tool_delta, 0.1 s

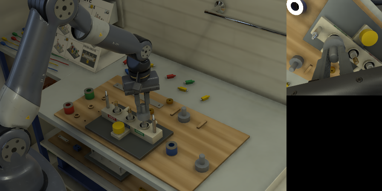R -63 870 1174, 0 100 1, -98 0 -21, 17. Base. Camera 1768, -4 57 82, 100 7 0

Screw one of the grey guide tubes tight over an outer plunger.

R500501502500500500483 B500500500
